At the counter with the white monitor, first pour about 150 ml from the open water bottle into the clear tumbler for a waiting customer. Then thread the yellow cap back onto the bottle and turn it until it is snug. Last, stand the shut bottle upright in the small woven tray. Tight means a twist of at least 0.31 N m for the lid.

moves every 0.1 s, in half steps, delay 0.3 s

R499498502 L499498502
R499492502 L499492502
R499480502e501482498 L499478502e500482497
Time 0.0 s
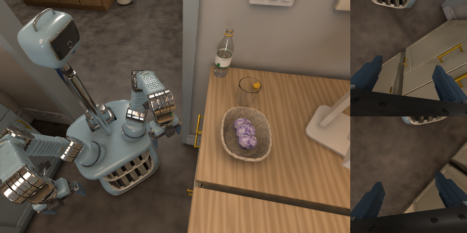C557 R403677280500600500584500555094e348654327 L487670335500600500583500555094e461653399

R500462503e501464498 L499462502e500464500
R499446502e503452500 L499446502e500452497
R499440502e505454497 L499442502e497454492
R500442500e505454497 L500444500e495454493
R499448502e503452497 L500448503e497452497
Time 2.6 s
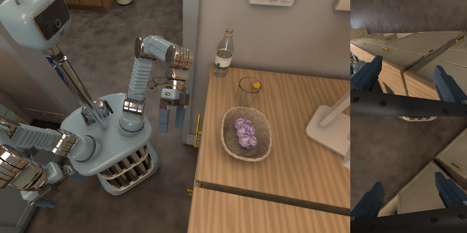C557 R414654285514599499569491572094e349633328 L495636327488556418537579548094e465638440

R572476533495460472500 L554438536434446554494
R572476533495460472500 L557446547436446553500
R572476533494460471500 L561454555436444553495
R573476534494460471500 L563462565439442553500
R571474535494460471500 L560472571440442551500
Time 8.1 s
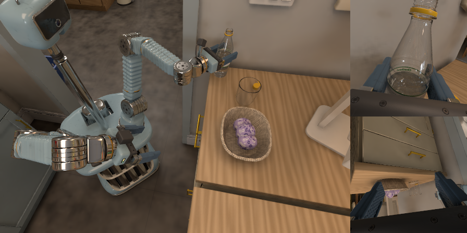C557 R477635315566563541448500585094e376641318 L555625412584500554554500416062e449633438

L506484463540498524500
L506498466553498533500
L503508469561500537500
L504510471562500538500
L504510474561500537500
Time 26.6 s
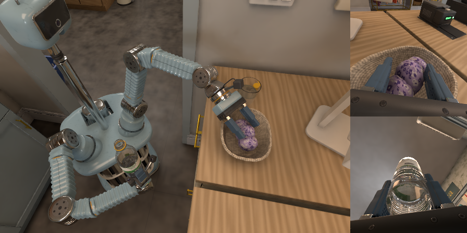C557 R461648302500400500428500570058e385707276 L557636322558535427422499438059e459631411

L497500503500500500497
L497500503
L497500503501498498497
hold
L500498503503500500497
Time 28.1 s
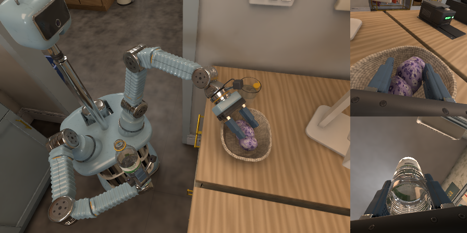C557 R461648302500400500428500570058e385707276 L557636322558535427422500438054e459631411

L512490513499484504500
L517492520498478509497
L522494524496472510500
L523498522496472510497
L520502520499478507500
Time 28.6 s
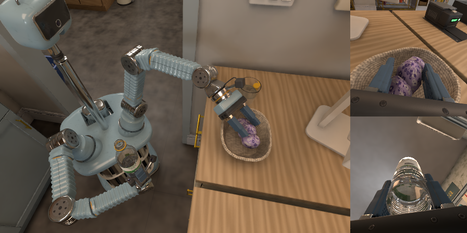C557 R461648302500400500428500570058e385707276 L560636325564537432428497430052e456631406

L512504516499486504497
L505500510499492502500
L503500505500496500497e496502483
hold
L499498502500500500497
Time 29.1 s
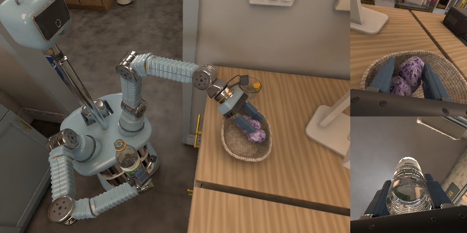C557 R461648302500400500428500570058e385707276 L565636329571540443441491420051e453631398

R499496502
L499498502500500500497
L499498502500500500522
hold
hold
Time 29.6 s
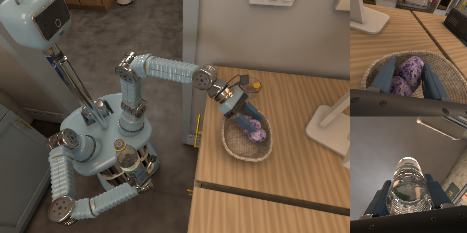C557 R461648302500400500428500570058e385707276 L565637329572540443441491420049e452631397

hold
L496494502
L493486505
L488474511501500498507
L477454520503498497500
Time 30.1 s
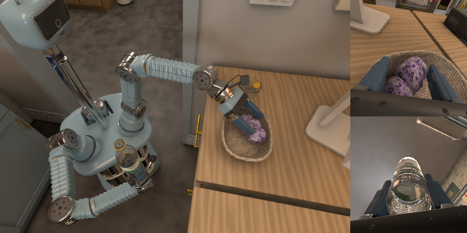C557 R461648302501400500428500570058e385707276 L565637329571540443441490420072e453631397

L468436533505498497505
L461424554508494494500
L457422574512490489494
L454424595513486488500e443496498
L457430611512482489475e441498494
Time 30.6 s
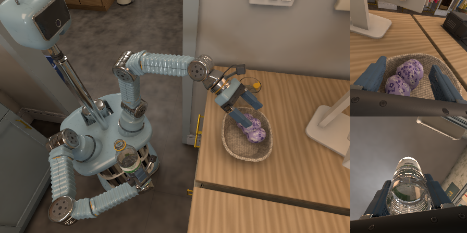C557 R461648302500400500428500570058e385707276 L560626336573540445442495418080e448630398

L466442624511478491500
L477460631509474492484
L498488633507474495500
L518514629504474495500
L541546615503476497500
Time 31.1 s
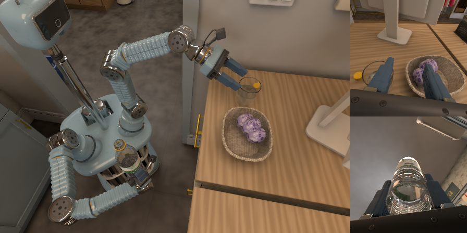C557 R461648302500400500428500570058e385707276 L551611362584538461456507411044e434629399

L555568595500480497500
L568588575497484497500
L570596553494490498500
L569598528493500499500
L563592507489508501500
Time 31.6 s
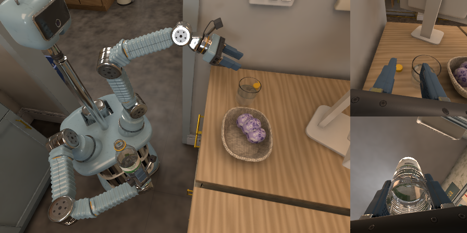C557 R461648302501400500428500570058e385707276 L561623388591536477472509404045e432629403

L546570492490512502500
L529546488490510502500
L509518492494506500500
hold
L497496500500502500500
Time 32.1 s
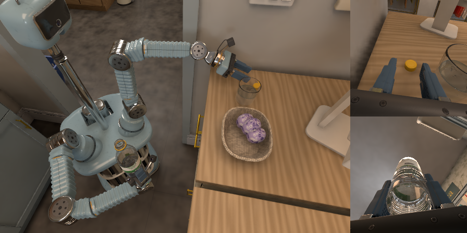C557 R461648302501400500428500570058e385707276 L575643390589534470468501405045e443629415

hold
hold
L504500498
L512504492500502500500
L526512485500504500500
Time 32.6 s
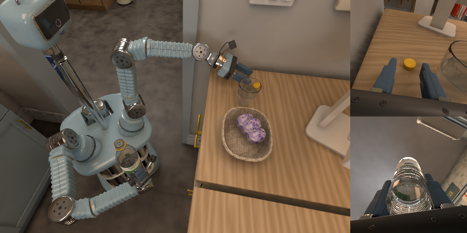C557 R461648302501400500428500570058e385707276 L575644390588534468466500406045e444629416

L534516482500504500500
L534518482500504500500
L529516485
L518512492498502499500
L510506495
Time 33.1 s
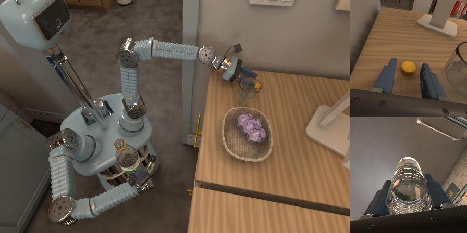C557 R461648302501400500428499570058e385707276 L582648386587535466464500407045e451630418

hold
hold
hold
L497496500500500500477
hold
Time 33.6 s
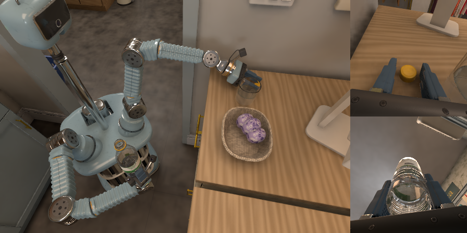C557 R461648302501400500428500570058e385707276 L585650385587534465463500407045e455630419

hold
hold
hold
hold
hold
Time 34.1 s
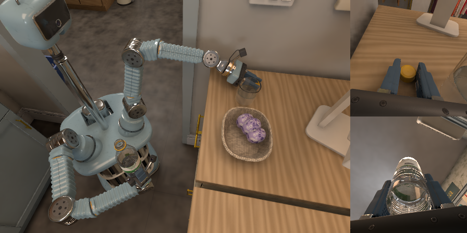C557 R461648302501400500428500570058e385707276 L585650385587534465463500407031e455630419

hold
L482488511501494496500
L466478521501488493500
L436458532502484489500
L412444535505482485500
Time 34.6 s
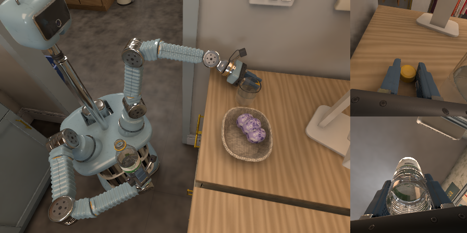C557 R461648302501400500428500570058e385707276 L585650386588534466464500407031e454630419

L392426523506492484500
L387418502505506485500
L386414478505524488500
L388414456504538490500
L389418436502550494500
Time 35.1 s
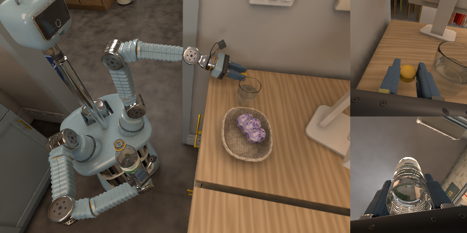C557 R461648302500400500428500570058e385707276 L564636391594524474472507404032e429629415

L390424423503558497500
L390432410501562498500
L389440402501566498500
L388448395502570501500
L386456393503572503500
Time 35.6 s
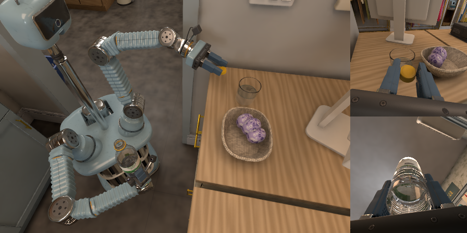C557 R461648302500400500428500570058e385707276 L537618375577520440437511423031e418632428

L384464389505576504500
L383472391506578505500
L382478392506580505500
L381482397508578507500
L378484402508576507500
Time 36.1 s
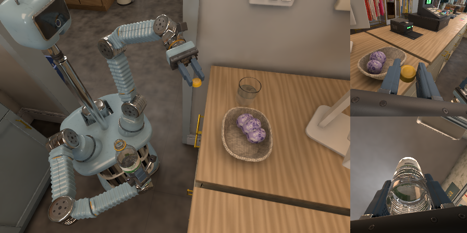C557 R461648302501400500428500570058e385707276 L510608348529524407404511473031e431632436

L377486409509572508500
L381484418509562508500
L388482427510550506500
L414482449509532505500
L441484467507516504500
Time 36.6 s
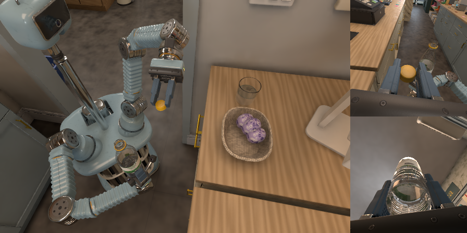C557 R461648302501400500428499570058e385707276 L481605325470531410406504532031e455632427

L471488485503506503500
hold
hold
L499498502
hold
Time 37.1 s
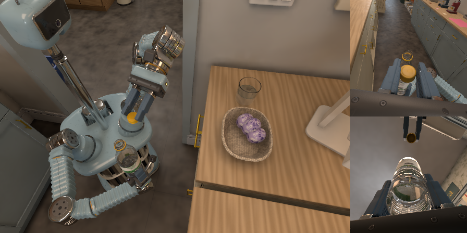C557 R461648302500400500428500570058e385707276 L469602317456535417411500546031e464633419

L494498495
L487498481
L478500465
L469502447
L466504441
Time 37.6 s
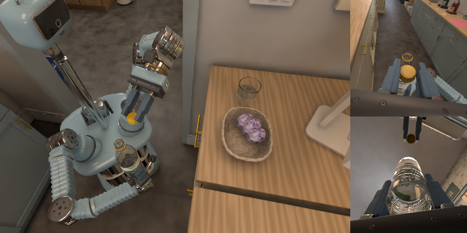C557 R461648302500400500428500570058e385707276 L468603315456534417411500546031e465633418

L466504441
L474504456
L483506474
L491510489
L495514496
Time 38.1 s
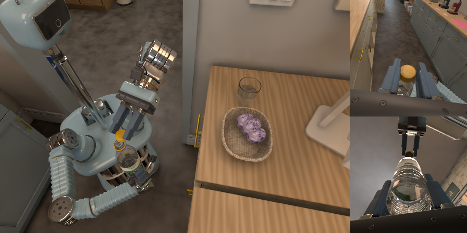C557 R461648302500400500428500570058e385707276 L461604302456535417411500546031e469635410

L498516499
L500516500
L499514502
L499512502
hold
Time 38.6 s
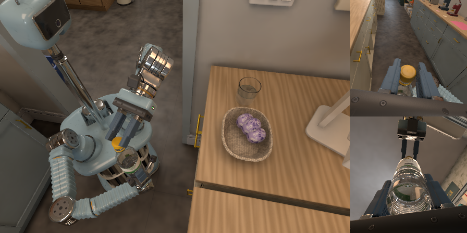C557 R461649302500400499428499570058e385707276 L460606300456533416411500546031e469634411

hold
hold
L499504502
L499500502
L497494500507500495500
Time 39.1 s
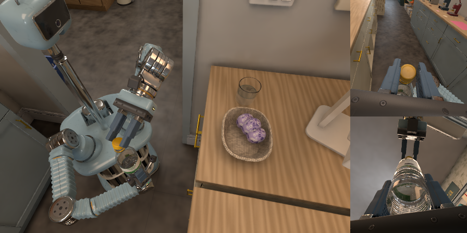C557 R461649302500400499428499570058e385707276 L460607300456533416411500546031e468634412

L497490500511500494500
L497490500518500492500
L498492499520500489500
L497494497520500489500
L496496499515500492500
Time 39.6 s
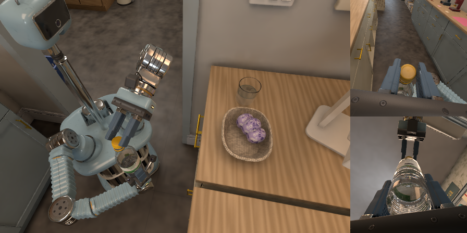C557 R461648302500400500428500570058e385707276 L460605300458540419411500546031e470635405

L497496500508500497500
hold
hold
hold
L497498503501500498500
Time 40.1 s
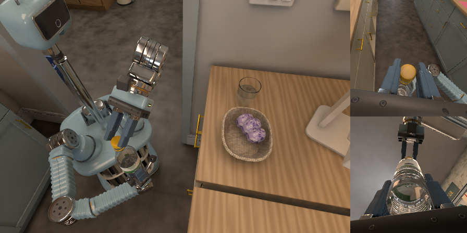C557 R461648302500400500428500570058e385707276 L460605300460551424411500546031e469637392

hold
L497500500503500497500
L497502500
L496506499
L496508502503500500500
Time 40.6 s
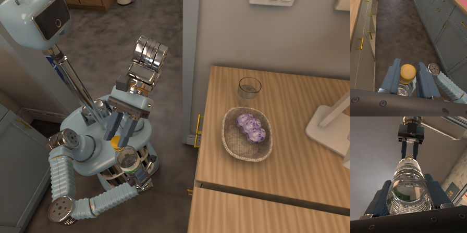C557 R461648302500400500428500570058e385707276 L460605300461552424411500546031e469637391

L497508503
L499510502500500500500
L499506502
L497506500
L497504500
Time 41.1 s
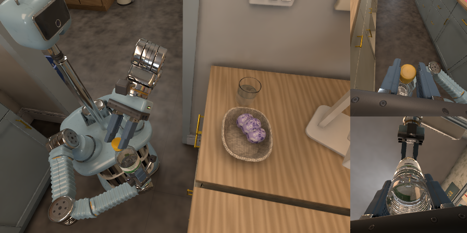C557 R461648302500400500428500570058e385707276 L460607300461553425411500546031e470637394

hold
hold
hold
R497490500501456498500
R497490500501412498500
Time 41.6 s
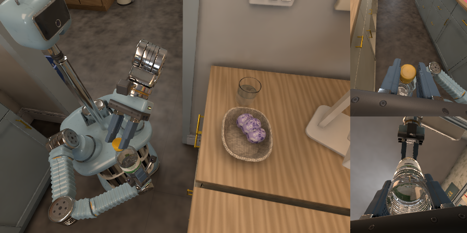C557 R461649302500400501428500570058e385707276 L460608300461553425411500546031e470636395

R497490500500388500500
R499490502500386500500
R499490502500386500500
R499492502502384501500
R499492502502384501500
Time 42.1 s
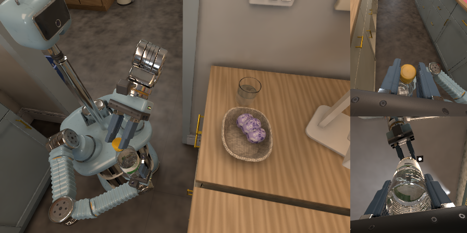C557 R461648302500400501401500510058e385708276 L460608300461553425411500546031e470636396

R499492502500384500500
R500490500500386500500
R499492502500386500500
R499492502502384501500
R499492502502384501500
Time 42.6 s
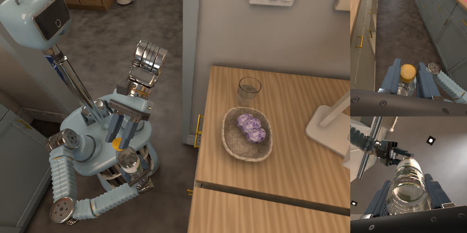C557 R461648302500400501436500423058e385710276 L460608300461553425411500546031e470636396

R497492500500384500500
R499492502500384500500
R499492502500386500500
R499492502500386500500
R499492502500384500500
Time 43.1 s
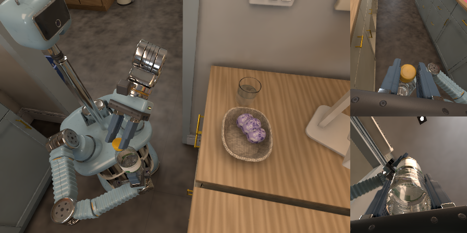C557 R461648302500400500530500405058e385711276 L460608300461553425411500546031e470636396

R497492500500384500500
R499492502499384502500
R497492500499384502500
R499494502500384500500
R499494502500386500500
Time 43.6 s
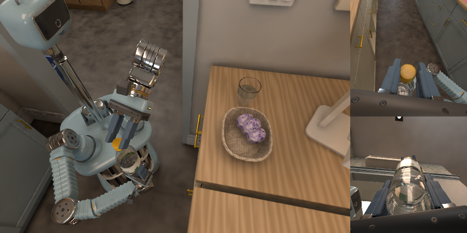C557 R461648302500400500596500472058e385712276 L460608300461553425411500546031e470636396

R499494502500384500500
R499492502500384500500
R499494502500382500500
R499494502500388500500
R499494502498424499500
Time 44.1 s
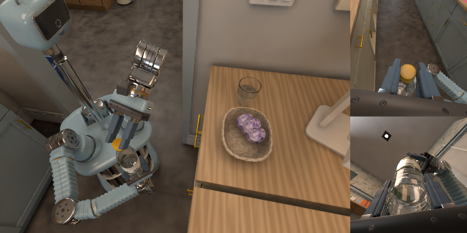C557 R461648302500400500577500563058e385713276 L460608300461553424411500545031e470636396

hold
hold
R497494503499496502500
hold
hold
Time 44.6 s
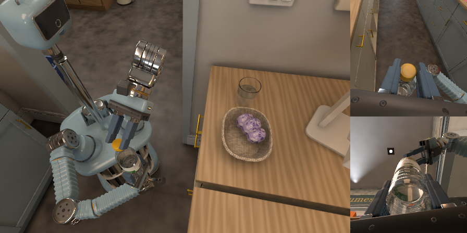C557 R461648301500400500536499593058e386713276 L460608300462553424411500545031e470636396

L497500500501504498516
hold
hold
hold
L496500502497502500506
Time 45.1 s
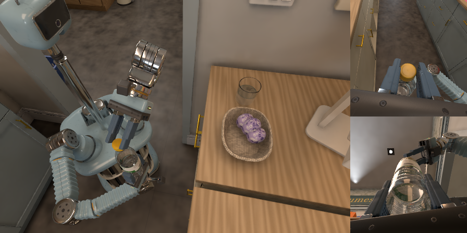C557 R461648302500400500535500594058e385713276 L460608299462554425411500545046e470636395

L496504502496502502500
L496512499490500505517
L495522496485500508500
L493534496478500510516
L492546493473500513500
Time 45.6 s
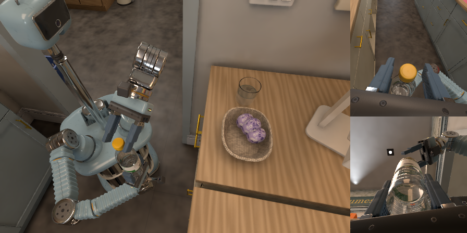C557 R461648302500400500534500594058e385713276 L460610299460551424412500547066e471636399

L489556491469500518500
L492562488465500520500
L494564489463500521500
L495562490465500520500
L495550493470500516500
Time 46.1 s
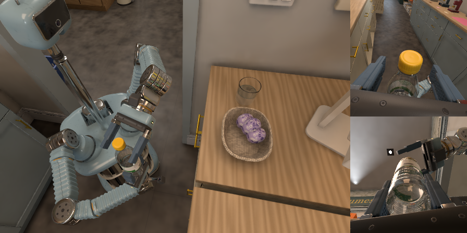C557 R461648302500400500534500594058e385713276 L458622297455526415412500547082e463633419

L495534496477500512500
L497518497486500507477
hold
hold
hold
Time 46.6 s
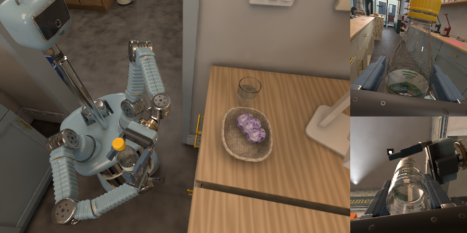C557 R461648302500400500534500594058e385713276 L457634295454501411411500546082e460632423

hold
L497496503500500500492
hold
hold
hold
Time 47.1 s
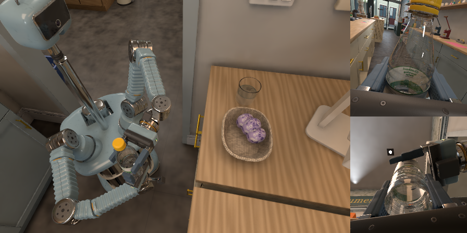C557 R461648302500400500536500593061e385713276 L458634295455500411411500545067e459632423

R497496500500496500522
hold
L497496500500504500504
R499498502 L498496499498500499505
L499490502
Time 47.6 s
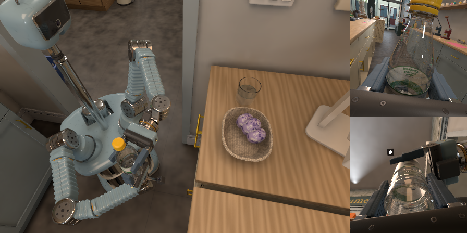C557 R461647302501400500535500594083e385713276 L457634295454500411411500546063e459632423

L497480503500500500500
L497458503
L499434502500500500500
L508418507500496500500
L523410520500490500500
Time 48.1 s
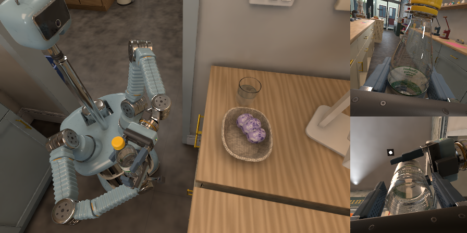C557 R461648302501400500534500594084e385713276 L457631295453500412412500547062e460632423

L545412536498484499500
L569422552498478499500e460494521
L592436559499472502500
L606446560499470502500
L617454557498470499500
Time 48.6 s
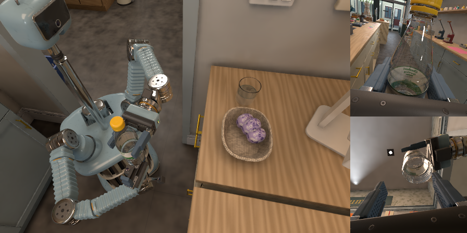C557 R461648302501400500534500594084e385713276 L466611301462501407407500538062e455632426

L624462549498470499500
L632468537500470500500
L634474529500470500500
L636478517500470500500
L638484509499470502500
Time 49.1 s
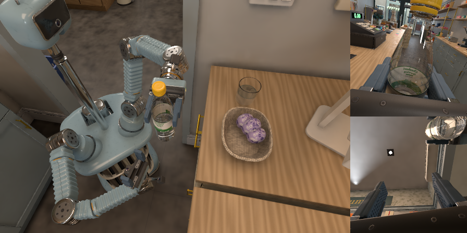C557 R461648302501400500534500594084e385713276 L495601314487500401401500513062e453631427

L637490497499470502500
L638496487498470499500
L632500476498474499500
L618504467498480499500
L597508465497486500500
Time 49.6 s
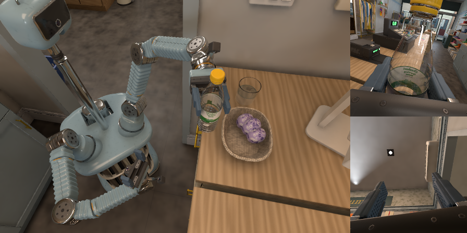C557 R461648302501400500534500594084e385713276 L529598316511501401401500489062e468635420

L565508471
L534504482500496500500
L512500492
hold
hold
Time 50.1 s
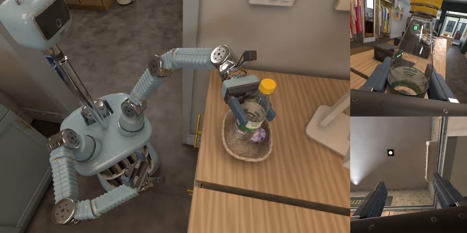C557 R461648302501400500534500594084e385713276 L551601310522500402402500478062e484642409

hold
L496510502
L497524503
L496546505
L495560506
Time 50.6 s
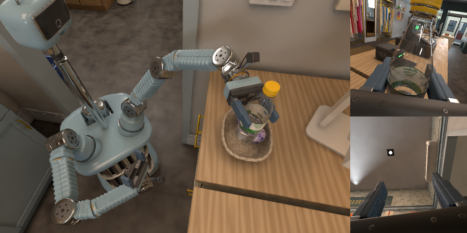C557 R461648302501400500534500594084e385713276 L552602309522500403403500478062e484642409

L495562506
L496554505
L497542503
L497532503
L499524504
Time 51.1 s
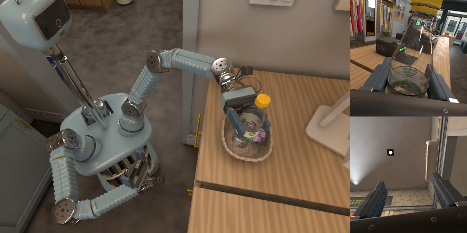C557 R461648302501400500534500594084e385713276 L551615310522500403403500478062e480640416

L499520507
L501516508
L501510511
L501508508
L499504507
